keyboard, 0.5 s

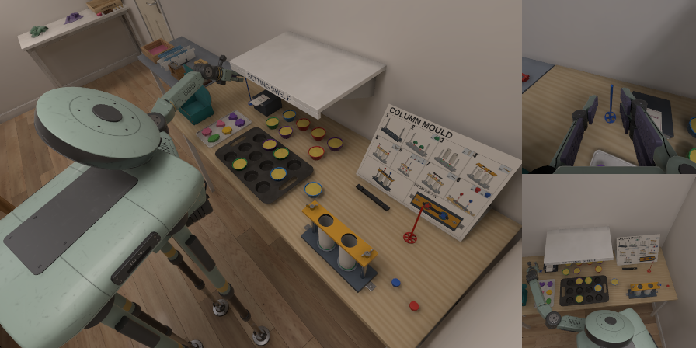R -257 745 1370, 46 57 67, 82 0 -57, 36. Base. Camera 1764, -13 73 67, 98 18 0

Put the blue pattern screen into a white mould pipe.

> d30 f35 w37
